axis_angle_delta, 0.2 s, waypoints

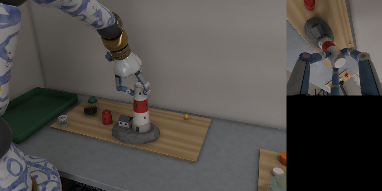R 502 -174 190, 36 -17 -92, 51 -79 34, 37, tips 0 -21 144, 26 15 146, -23 18 145. Base. Camera -252 -512 571, 83 35 -44, 38 -92 -2

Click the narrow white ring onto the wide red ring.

position: 0.1 0.1 0.2; rotation: 0.17 -0.65 0.74 0.2; gripper: 2.2; thumb: 0.0 2.8 -1.6; index: -4.0 -2.3 -2.8; middle: 3.6 -2.6 -2.7
base: 0.0 0.0 0.0
